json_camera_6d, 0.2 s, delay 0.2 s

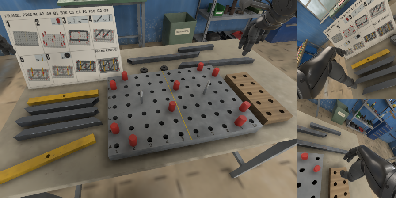R 375 -197 549, 0 67 74, 31 -71 64, 37, tips 15 21 124, 23 73 125, 6 73 125, -10 40 66, -21 39 59. L -385 -98 365, 0 67 74, 29 71 -64, 96, tips 15 12 123, 23 -106 124, 6 -106 125, -10 -41 66, -22 -39 60. Base. Head 0 41. Camera 440, 0 -67 -74
{"right": {"position": [0.375, -0.197, 0.549], "rotation": [-0.951, -0.231, 0.204, 0.308, -0.706, 0.637], "gripper": 0.037, "thumb": [0.015, 0.021, 0.124], "index": [0.023, 0.073, 0.125], "middle": [0.006, 0.073, 0.125], "ring": [-0.010, 0.040, 0.066], "little": [-0.021, 0.039, 0.059]}, "left": {"position": [-0.385, -0.098, 0.365], "rotation": [0.956, -0.217, 0.199, 0.295, 0.710, -0.640], "gripper": 0.096, "thumb": [0.015, 0.012, 0.123], "index": [0.023, -0.106, 0.124], "middle": [0.006, -0.106, 0.125], "ring": [-0.010, -0.041, 0.066], "little": [-0.022, -0.039, 0.060]}, "base": [0.000, 0.000, 0.000], "head": [0.000, 0.709]}

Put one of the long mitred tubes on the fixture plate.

{"right": {"position": [0.376, -0.197, 0.550], "rotation": [-0.951, -0.233, 0.203, 0.309, -0.705, 0.638], "gripper": 0.036, "thumb": [0.015, 0.021, 0.124], "index": [0.023, 0.073, 0.125], "middle": [0.006, 0.073, 0.125], "ring": [-0.010, 0.040, 0.066], "little": [-0.021, 0.040, 0.059]}, "left": {"position": [-0.384, -0.099, 0.365], "rotation": [0.956, -0.216, 0.200, 0.294, 0.710, -0.639], "gripper": 0.096, "thumb": [0.015, 0.012, 0.123], "index": [0.023, -0.106, 0.124], "middle": [0.005, -0.106, 0.125], "ring": [-0.010, -0.041, 0.066], "little": [-0.021, -0.039, 0.060]}, "base": [-0.006, -0.101, 0.148], "head": [0.002, 0.709]}
